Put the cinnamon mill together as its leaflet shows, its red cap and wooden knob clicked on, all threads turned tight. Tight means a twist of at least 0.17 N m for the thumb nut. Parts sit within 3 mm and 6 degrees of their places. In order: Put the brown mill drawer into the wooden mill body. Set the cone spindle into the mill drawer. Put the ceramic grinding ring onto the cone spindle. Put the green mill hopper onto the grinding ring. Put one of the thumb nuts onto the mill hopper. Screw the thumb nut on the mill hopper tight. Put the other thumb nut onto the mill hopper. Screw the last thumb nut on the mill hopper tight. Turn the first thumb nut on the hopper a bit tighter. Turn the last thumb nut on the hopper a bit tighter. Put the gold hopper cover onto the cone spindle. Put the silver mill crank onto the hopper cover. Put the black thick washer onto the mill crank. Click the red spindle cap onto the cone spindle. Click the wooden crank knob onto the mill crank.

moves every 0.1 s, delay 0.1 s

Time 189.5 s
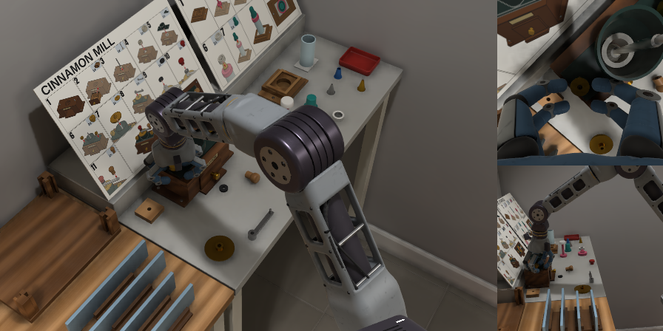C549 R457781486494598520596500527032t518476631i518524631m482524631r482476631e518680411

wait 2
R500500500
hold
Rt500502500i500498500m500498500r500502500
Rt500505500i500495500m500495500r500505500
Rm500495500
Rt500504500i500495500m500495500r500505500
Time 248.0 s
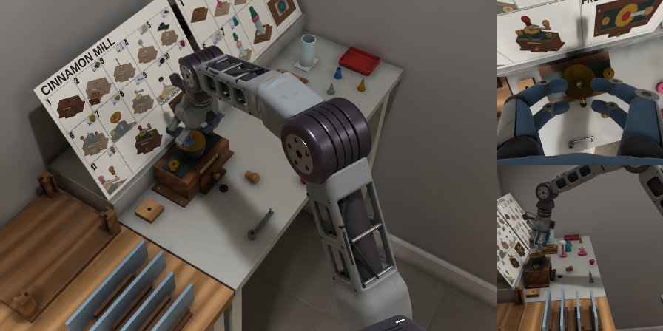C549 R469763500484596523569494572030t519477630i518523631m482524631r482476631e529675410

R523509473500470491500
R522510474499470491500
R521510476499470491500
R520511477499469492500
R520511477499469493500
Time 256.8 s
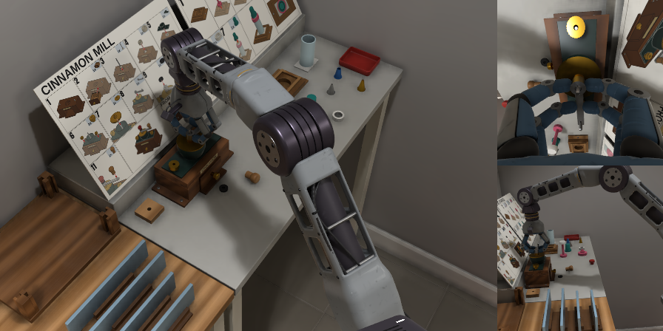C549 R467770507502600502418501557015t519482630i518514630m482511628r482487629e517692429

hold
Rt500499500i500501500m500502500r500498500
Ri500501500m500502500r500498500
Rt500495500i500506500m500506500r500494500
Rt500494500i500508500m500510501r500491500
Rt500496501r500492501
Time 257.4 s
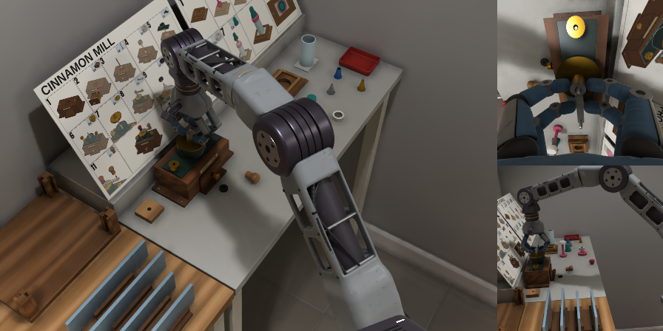C549 R467770507502600502418501557021t519479630i518517630m482514629r482485630e517692429

Rt500500501m500506502
Rm500503501
hold
R500494500
R500484500500499500500
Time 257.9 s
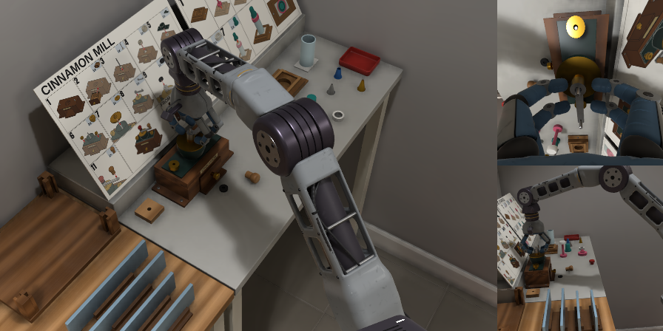C549 R467770507502600502418501557031t519477631i518523630m482523630r482477630e517692429

R501470499499493500500
R503459497498484499500
R509462491497476499500
R516478483497472499500
R520498479496471498500
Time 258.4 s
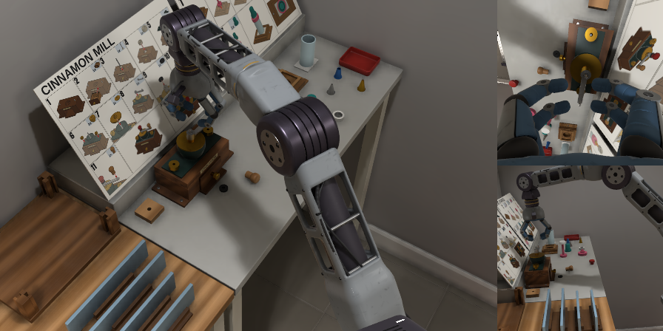C549 R470755505503600500406503535031t519477631i518523630m482523630r482477630e519689427

R520514479496470498500
R517524482495470499500
R516526484495470499500
R513529485495471499500
R513530485496471500500
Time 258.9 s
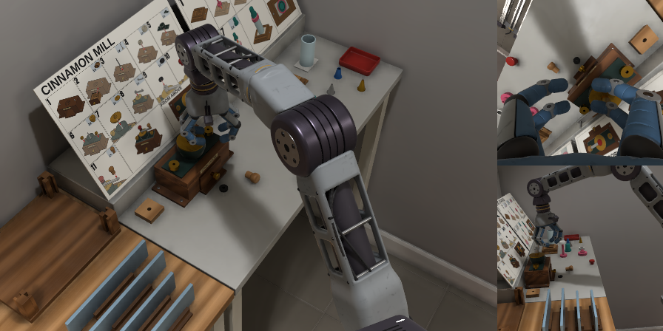C549 R479763495507600495402506482031t519477631i518523630m482523630r482477630e524682420

R513532486495471501500
R513534487495471501500
R512535487496473500500
R511534488496477500500
R509529491497484500500
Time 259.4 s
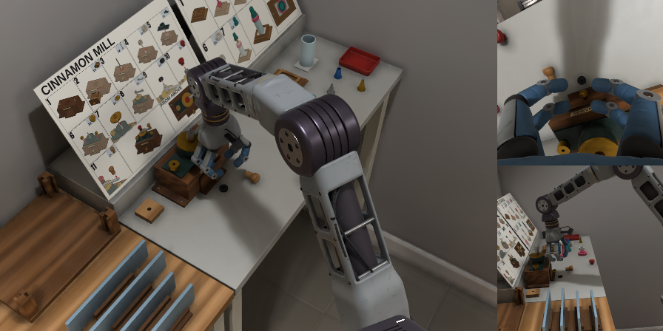C549 R486781488509599492422502437031t519477631i518523630m482523630r482477630e526681419

R505523495498491501500
R502514498499496500500
R501507500
hold
hold
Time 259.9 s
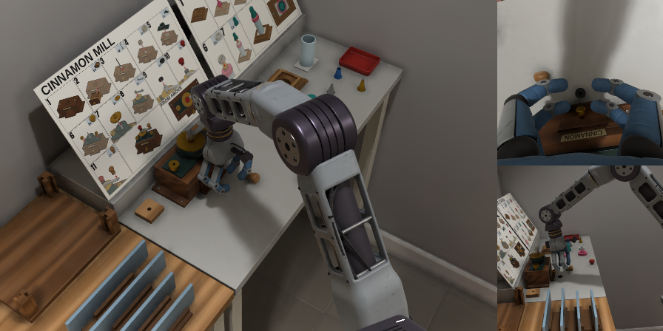C549 R488789486510599490431500428031t519477631i518523630m482523630r482477630e525683421

hold
R500508500
R499516500
R499521501
R499519501
R500518500
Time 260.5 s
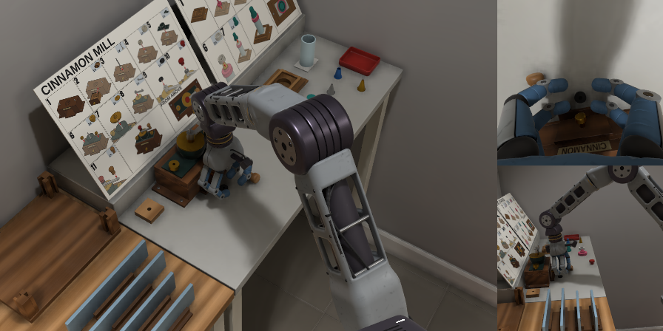C549 R487795486510599490431500428031t519477631i518523630m482523630r482477630e523684423

R500514499
R500508500
R500503500
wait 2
Rt500503499i500499500m500499500r500501500
Rt500506499i500496500m500496500r500505500
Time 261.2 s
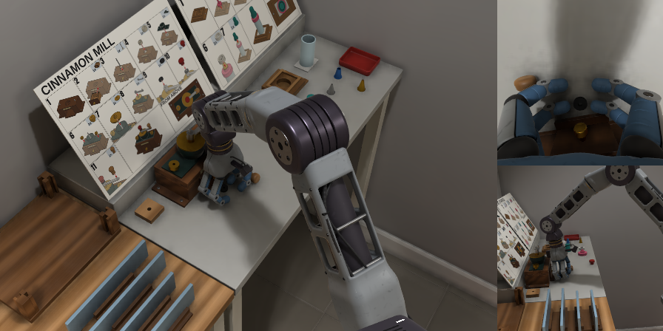C549 R487800486510599490431500428031t519477631i518523630m482523630r482477630e522686425

Rt500505500
Ri500496500m500496500r500505500
Rt500502500i500496500m500496500r500505500
Ri500496500m500496500r500504500
Rt500502500i500496501m500496501
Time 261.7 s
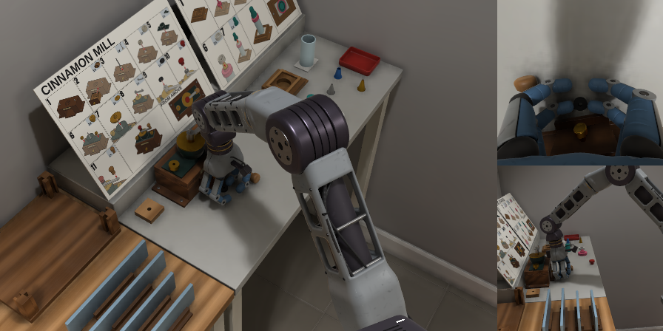C549 R487800486510599490431500428020t519482631i518519630m482518630r482483630e522686425

Rt500498500i500500501m500499500r500501500
Rt500500499i500498498m500497498r500504498
Rt500501498i500497497m500495497r500505497
Rt500503499i500495498m500494498r500506498
Ri500497499r500506498
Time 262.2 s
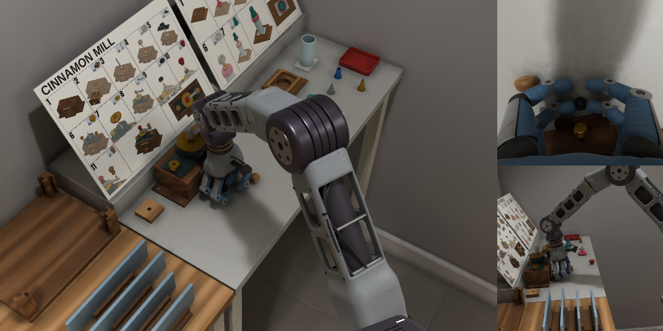C549 R487800486510599490431500428015t519483629i518515629m482517630r482484630e522686425

hold
hold
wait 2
R500496500
R501490500501501500500
R506483496502507500500t500501500
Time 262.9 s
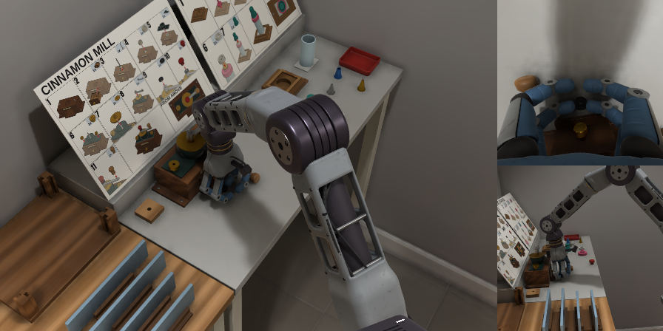C549 R487799486510599490431500428010t519485629i518512628m482516630r482485630e522686425

R512479492502514500500i500498500m500493497r500507497
R513475492503522500500t500502499i500498499m500493496
R511475494504528500500i500497499m500492496r500508496
R505475497504531500500t500499502i500503503m500498500r500501500
R501476500504531500500i500504503m500497500
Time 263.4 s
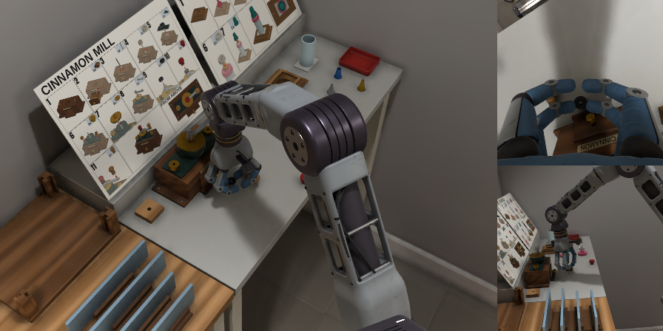C549 R492789483508599492413503451007t519487629i518510627m482516631r482485630e528679418

R497478504504531500500
R495479505504531500500m500497499r500502500
R493481506503531501500m500497499
R492482506503531501500m500497498r500503499
R492484506502531501500m500496499
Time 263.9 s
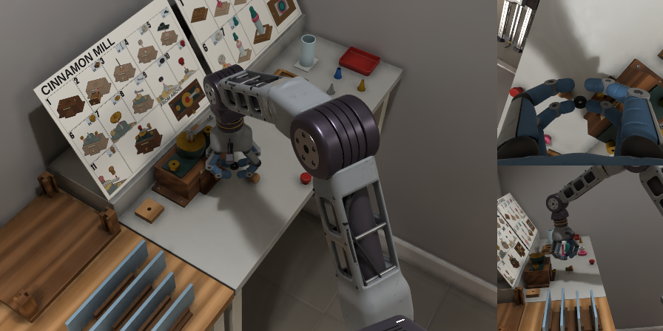C549 R491778484504600496400504499012t519486631i518514630m482516632r482484631e531676413

R490484507502531501500m500496498
R490485507503531502500r500504498
R490486507503531502500
R489487507502531502500
R488488508501531502500m500495497r500505497
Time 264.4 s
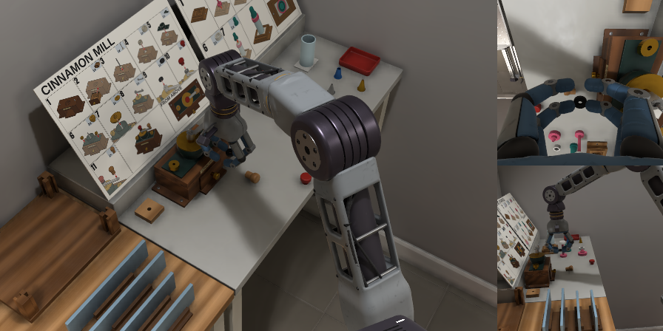C549 R486769488499600499418500557012t519485631i518514630m482515632r482484632e531675412

R488488509501531503500
R488488509501531503500
R488489509501531503500r500506497
R487490509501531503500
R486490511500531503500m500494497
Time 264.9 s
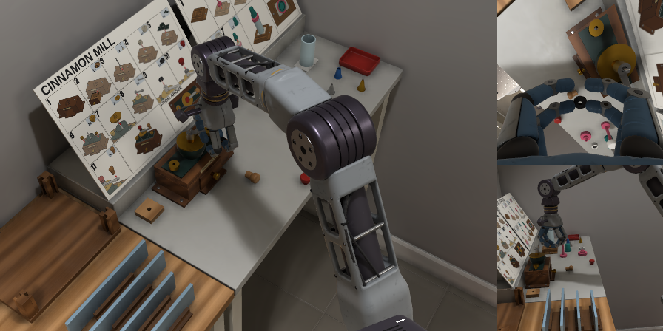C549 R479763493495600502460496592012t519485631i518514630m482515631r482484631e530676413

R484491511500531504500r500507497
R483492512500531504500m500494496
R482492512500530504500
R480495514499530504500m500493496r500508496
R479496514499530504500
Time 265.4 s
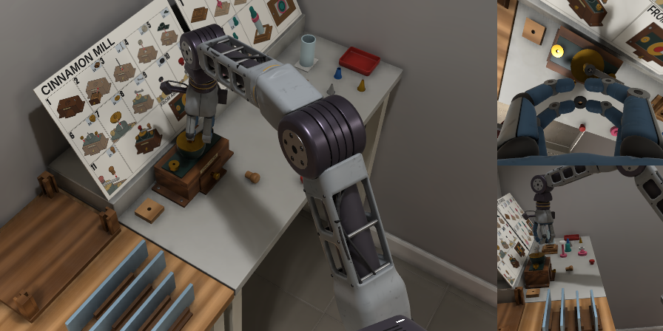C549 R472759498491599505509495599012t519485631i518514630m482515631r482484631e526679417

R478500515499527504500
R480502513500522503500
R487508509500513502500m500492496r500509495
R494512504500506501500
R499509501
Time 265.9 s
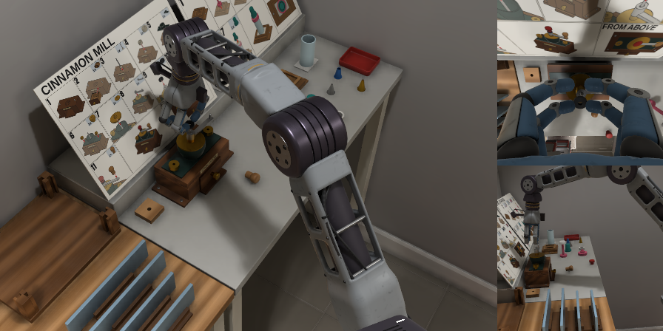C549 R462758505489599508553499585012t519485631i518514630m482515631r482484631e521685422

hold
Rm500491496r500510495
hold
hold
R501501500499500499500r500510494
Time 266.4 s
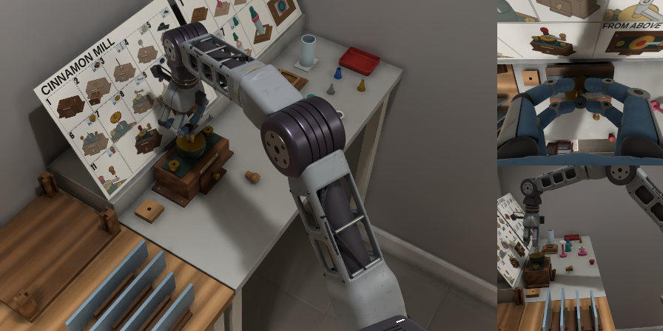C549 R461761506488599509555499583012t519485631i518514630m482516631r482484631e520686423

R502503500498500499500m500490495r500511494
R501505500
R501505500
R500507500
R500509500500500499500m500489494r500511494
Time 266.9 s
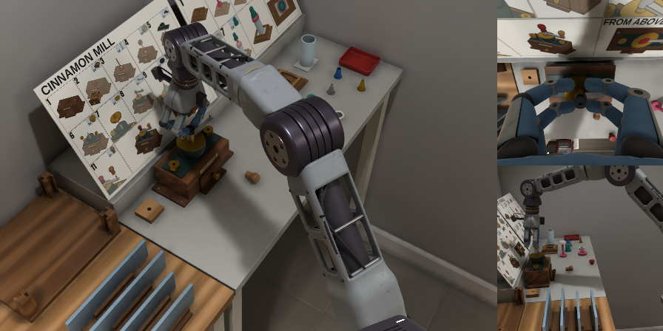C549 R461762506489599507555500584012t519485631i518514630m482516631r482485631e520686424

R500507500
Rm500488494r500512494
hold
hold
Rt500496499i500504500m500492494r500508494
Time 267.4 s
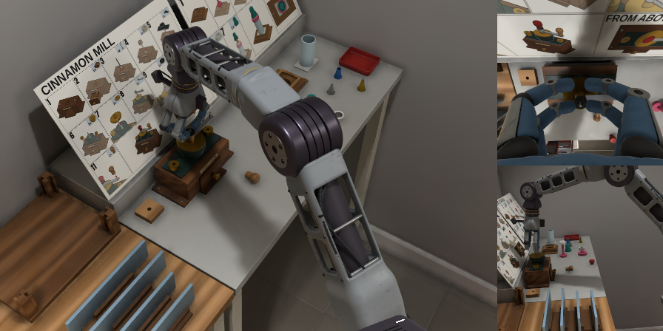C549 R461765506490599507555500584012t519485631i518514630m482516631r482485631e520687424

Rt500493500i500508501m500496495r500504495
Rt500490500i500510500m500501495r500499495
Rt500492500i500509500m500503496r500495497
Rm500505498r500494499
Rm500507502r500492502
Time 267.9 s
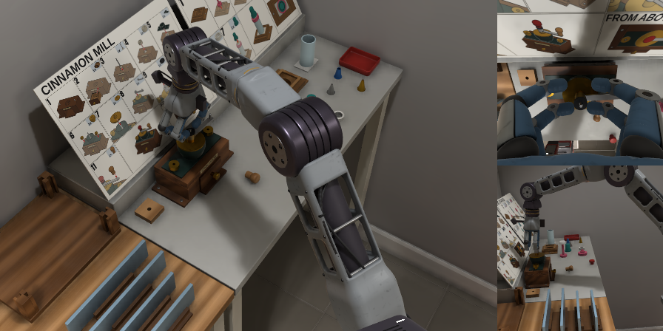C549 R461765506490599507555500584031t519476631i518523631m482517627r482483627e520687424

Rm500507504r500493504
Rm500506503
Rm500503502r500497502
hold
R500494500
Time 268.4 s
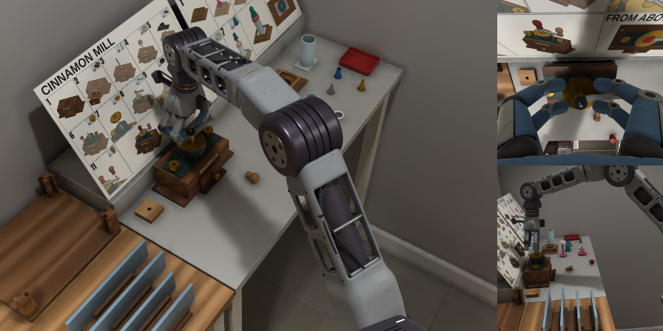C549 R461765506490599507555500584036t519474631i518526631m482526630r482474630e520687424

R500484500
R510479498500502500500
R528481495501505500500
R546489491501509501500
R555500489501513501500
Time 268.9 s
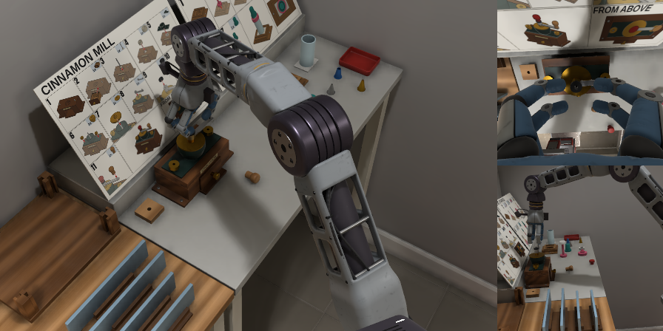C549 R469757504490599508559499581036t519474631i518526631m482526631r482474630e523683421

R558511489501515500500
R559517488501516500500
R558520488501517501500
R557522488502518501500
R556523489502518501500
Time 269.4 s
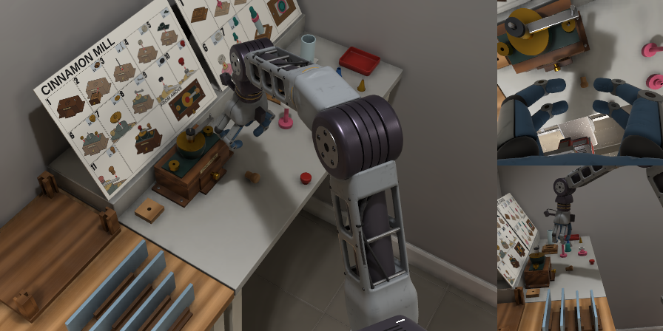C549 R496763499491599512577499564036t519474631i518526631m482526631r482474630e539672410

R556524489502518501500
R555527489501517501500
R552528489501515501500
R546528491501512501500
R537526493501509501500
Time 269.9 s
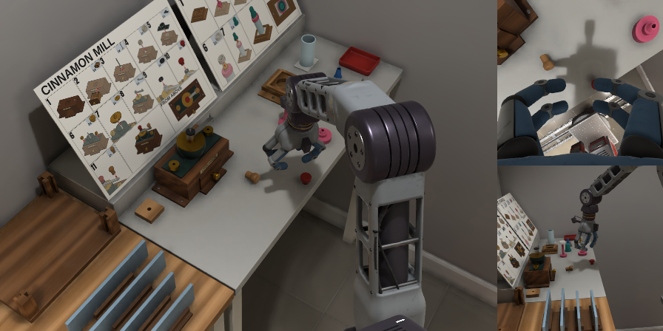C549 R527778493493598518594500535036t519474631i518526631m482526631r482474630e549668403

R525524495501506500500
R513520497
R505513499
R502506500500501500500
hold
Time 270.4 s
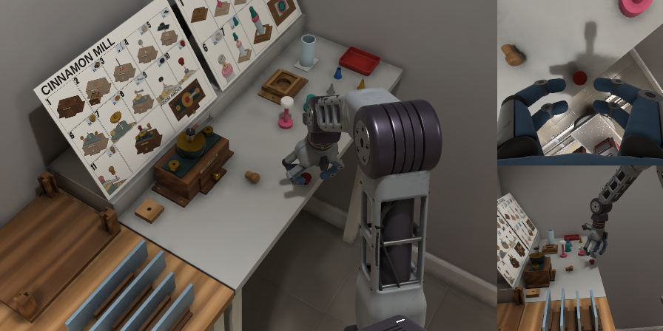C549 R536788491494598520596501529036t519474631i518526631m482526631r482474630e552668405

hold
hold
R499507500
R499516500
R499521500
R500519500
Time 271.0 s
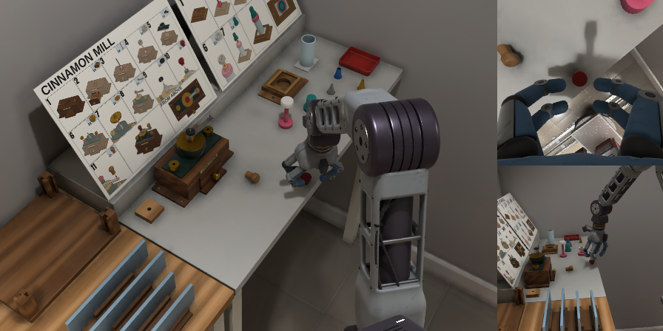C549 R536791491494598520596501528036t519474631i518526631m482526631r482474630e552669407

R500517500
R500515500
R500508500
R500503500
hold
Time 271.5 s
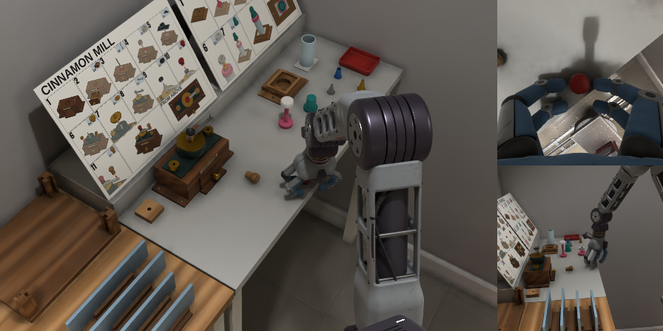C549 R536799491494598520596501528036t519474631i518526631m482526631r482474630e551672412

hold
Rt500505500i500496500m500497500r500503500
Rt500506500i500493500m500493500r500507500
Rm500490500r500510500
Ri500495500m500495500r500505500
Rt500497500i500500499m500495500r500505500
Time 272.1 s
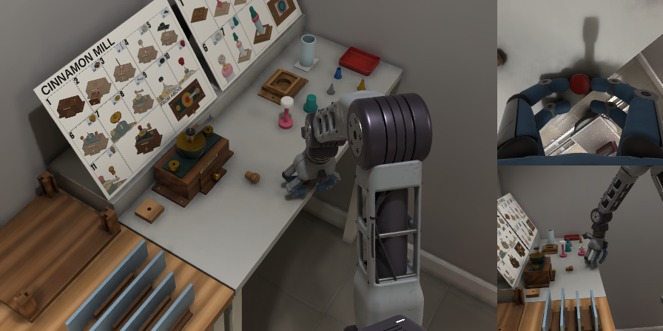C549 R536799491494598520596501528026t519479631i518521631m482520631r482479631e551672412

Rt500500499i500495498m500497498r500503498
Rt500505497i500490495m500491495r500509495
Rt500509496i500485493m500488493r500512493
Ri500487494m500491495r500509495
Rt500511496i500485494m500492498r500508498
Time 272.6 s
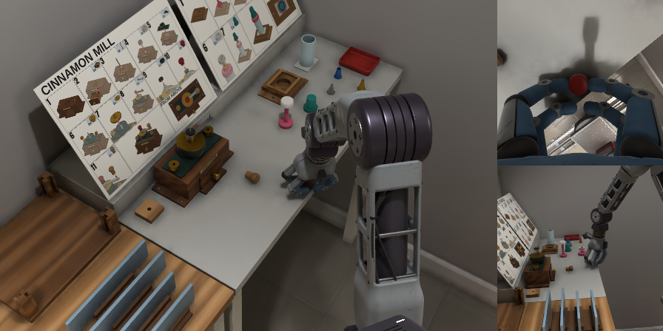C549 R536799491494598520596501528023t519478630i518518629m482512627r482488627e551672412

Rt499512495
Ri500484493
Rt500510495i500485493m500496498
R500497500t501505498i500491497m500502501r500498501
R500492500t501503499i500495499m500506503r500494503
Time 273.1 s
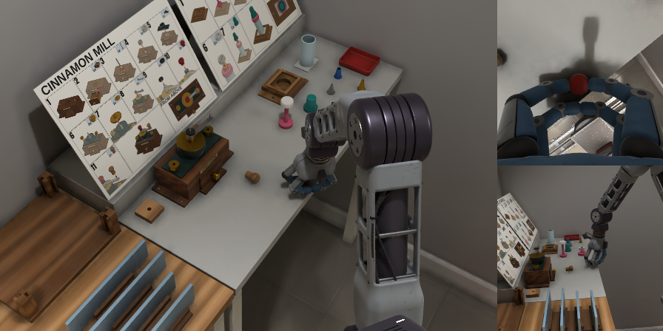C549 R536799491494598520596501528022t518480630i518518630m482506626r482494626e551672412

R497483500t500503499
R491472501500499500500
R479462503500497500500
R465459505500495500500
R453460506500493500500i500494497
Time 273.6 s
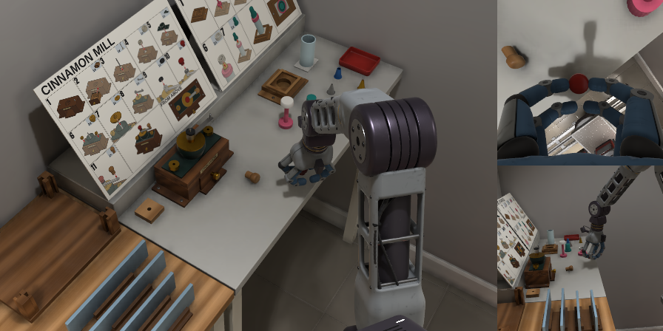C549 R532788492493598520596501529023t519479631i518518632m482512629r482488629e551669406

R448463507500492500500
R445465507500492500500
R444468507500491500500i500493497m500499500r500501500
R443470507500491500500t500505498m500499499r500501499
R442473508500491500500i500492496m500498499r500502499
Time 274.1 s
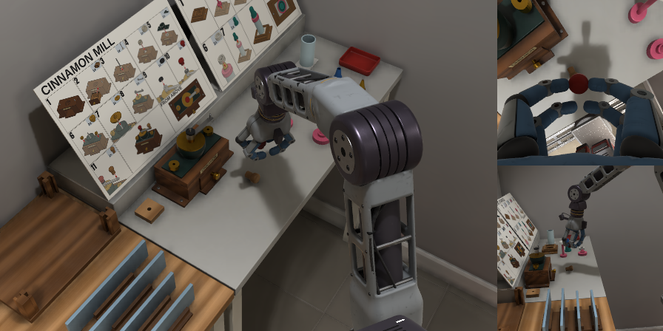C549 R505769495491598519591500542023t519479631i518518631m482512629r482488629e543669404

R441475508500492501500i500493497m500499500r500501500
R442478508499493501500
R447484507500494501500
R454494506500496500500t500504498r500499500
R468504504500497500500r500500499
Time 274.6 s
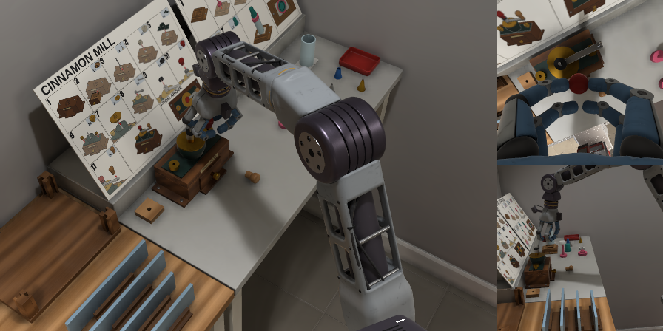C549 R478757499489598517585500553023t519479631i518518631m482511629r482489629e531674410

R485513502i500494497m500501500r500499500
R497512500
R500507500
hold
Ri500493497
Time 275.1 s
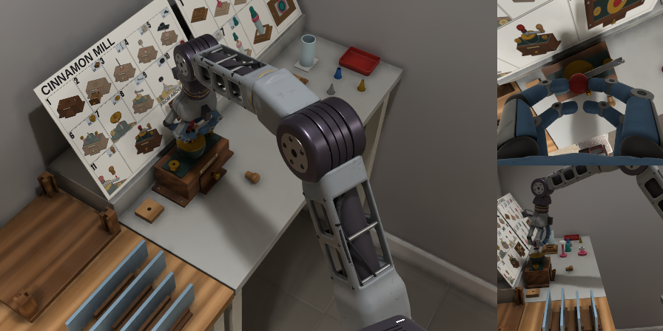C549 R467760500488598517583500556023t519479631i518518631m482511629r482488629e526678414

Rm500499500r500501500
R501500500499500500500
R501500500498500499500
R501502500497500498500
R501504500498500498500
R501505500m500501500r500499500
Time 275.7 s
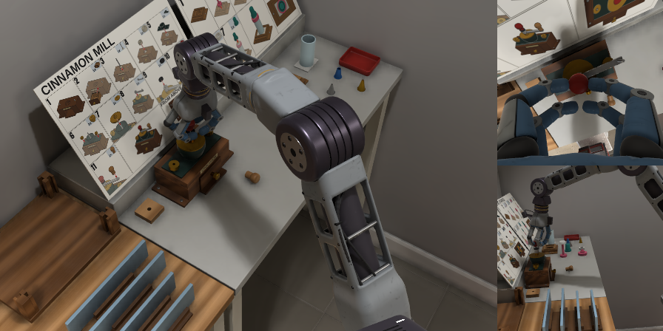C549 R468761500489598514583501556023t519479631i518518631m482511629r482489629e526678415

R500504499t500504499
R500504499
hold
R500502500m500499500r500501500
Rt500505498i500491496m500498499r500502499
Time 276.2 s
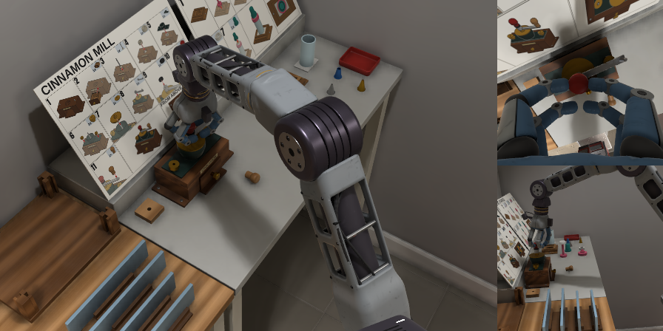C549 R468762500490599514583500556023t519479631i518518631m482512629r482488629e525679415

Rt500506498i500490496m500497499r500503499
Rt500510496i500484492m500492495r500508496
Rt500516492i500477486m500485490r500514491
Rt500519490i500473482m500483488r500517488
Rt500517490i500475483m500487491r500513491
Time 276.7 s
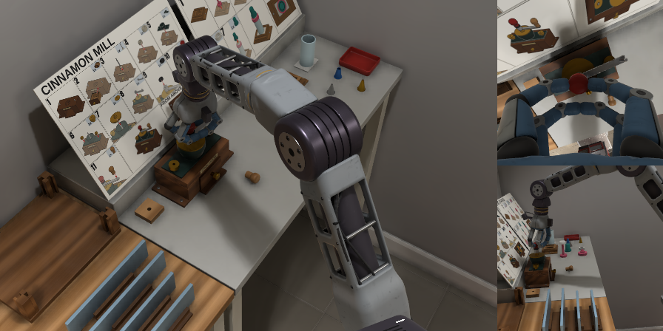C549 R468763500490599514583500556021t519480631i518517630m482506626r482494626e525679415

Rt499516491i500476485m500489493r500512492
Rt499515492i500477486m500490494r500510493
Rt499513494i500480489m500492496r500508495
Rt500514493i500478488m500491495r500509494
Rt500513493i500480489m500492496r500508495
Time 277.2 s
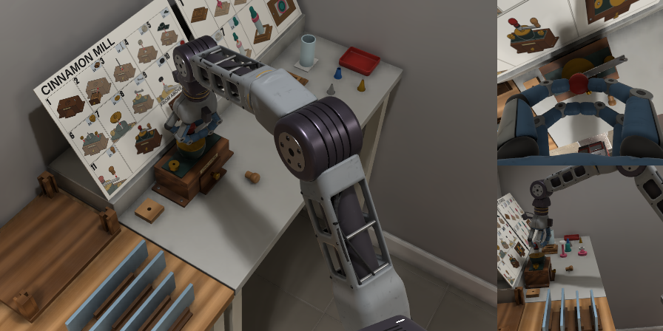C549 R468763500490599514583500556021t518480631i518517630m482505626r482494626e525679415

R500502500t500512494i500482490m500494497r500506496
R500504500t500511495i500483491m500495498r500505497
R500506500t500510495i500484492m500496498r500504498
R500507500m500497498
R500508500
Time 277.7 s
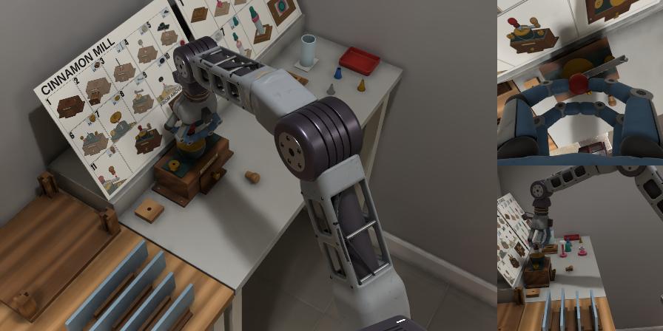C549 R468763500490598514583500556021t518480630i518517630m482505626r482494627e525679415

R500509500t500511496i500483492m500495497r500506497
R500510500t500512496i500481491m500493496r500507496
Rt500513495i499480490m500491495r500509494
hold
Ri499479490
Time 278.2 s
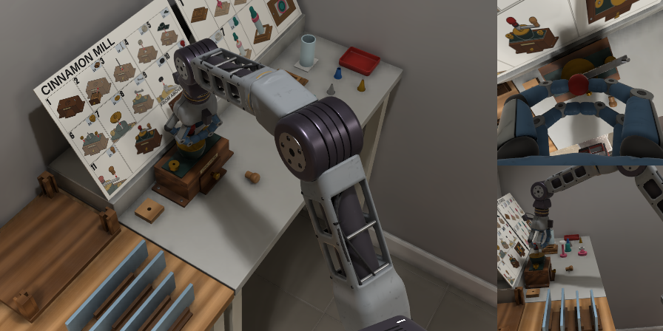C549 R468764500489598515583500556021t518480629i518517629m482506626r482494626e525679415

hold
R501506500i499479490
R501502500
R500499500
R500496500
R500496501i499480489m500492495
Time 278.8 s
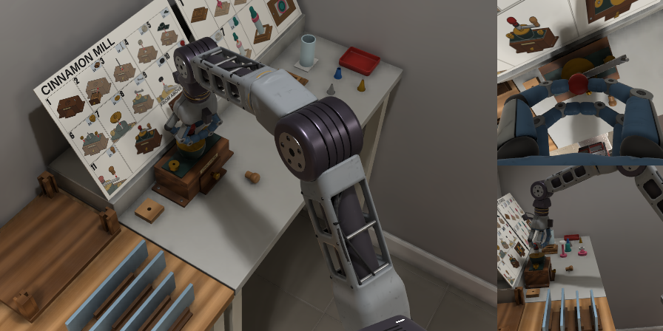C549 R468763500490599514583501556021t518480630i518517630m482505626r482494626e525679415

R500496501t500512495i499483492m500495497r500506497
R500498500t500507497i499489495m500501500r500500499
Rt501505498i499492497m500504502r500497502
Ri499492496
Ri499492496
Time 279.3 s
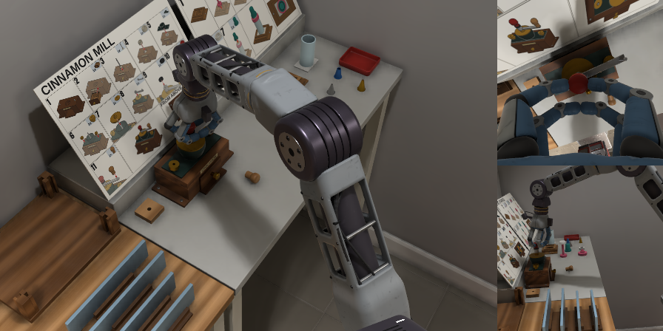C549 R468762500490599513583500556022t518479631i518518631m482508627r482492627e525679415

Ri499491495r500499500
R500501500i499491495
R500503500t499506497i499490495m500499499r500500499
R500505500t499507497i499490495m500498499r500501499
Ri499489495r500502499
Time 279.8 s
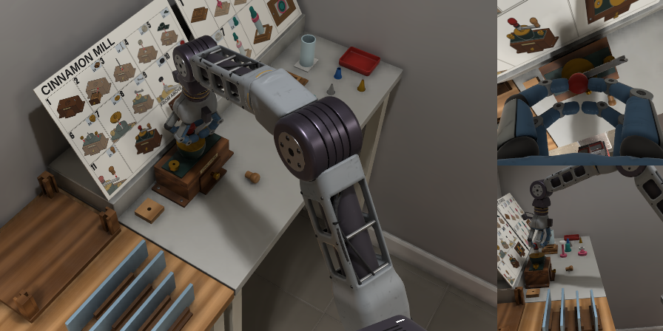C549 R468763500490599514583500556022t518479631i518517631m482509627r482491628e525679415

Rt500508496i499488494m500497498r500503498
Rt500510495i499485492m500495497r500505497
Rt500512494i499483490m500493496r500507496
Rt500507497i499489495m500497498r500503498
Rt500501500i500498500m500500501r500500501
Rt500499501i500500501m500501501r500499501
Rt500499500i500501500m500502500r500498500
